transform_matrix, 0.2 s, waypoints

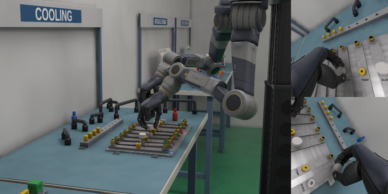R 429 -141 90, 1 0 -100, 93 38 1, 18, tips 15 29 124, 23 63 125, 6 62 125, -10 42 57, -22 41 52. L 420 92 60, 0 0 -100, -98 -18 0, 18, tips 15 -30 124, 24 -62 125, 6 -64 125, -10 -43 56, -22 -42 51. Base. Camera 379 1584 440, 4 -98 -18, -100 -4 0
right matrix: -0.377 0.926 0.011 0.429 0.926 0.377 -0.005 -0.141 -0.009 0.008 -1.000 0.090; gripper: 0.018; thumb: 0.015 0.029 0.124; index: 0.023 0.063 0.125; middle: 0.006 0.062 0.125; ring: -0.010 0.042 0.057; little: -0.022 0.041 0.052
left matrix: 0.185 -0.983 0.002 0.420 -0.983 -0.185 0.003 0.092 -0.002 -0.003 -1.000 0.060; gripper: 0.018; thumb: 0.015 -0.030 0.124; index: 0.024 -0.062 0.125; middle: 0.006 -0.064 0.125; ring: -0.010 -0.043 0.056; little: -0.022 -0.042 0.051
base: 0.000 0.000 0.000

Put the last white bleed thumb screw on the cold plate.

right matrix: -0.480 0.878 0.002 0.383 0.878 0.480 -0.008 -0.133 -0.008 -0.002 -1.000 0.081; gripper: 0.003; thumb: 0.017 0.051 0.117; index: 0.022 0.054 0.122; middle: 0.005 0.052 0.120; ring: -0.010 0.042 0.056; little: -0.022 0.041 0.051
left matrix: 0.185 -0.983 0.000 0.419 -0.983 -0.185 0.004 0.093 -0.004 -0.001 -1.000 0.059; gripper: 0.003; thumb: 0.014 -0.051 0.117; index: 0.022 -0.052 0.122; middle: 0.006 -0.051 0.120; ring: -0.010 -0.044 0.055; little: -0.021 -0.042 0.051
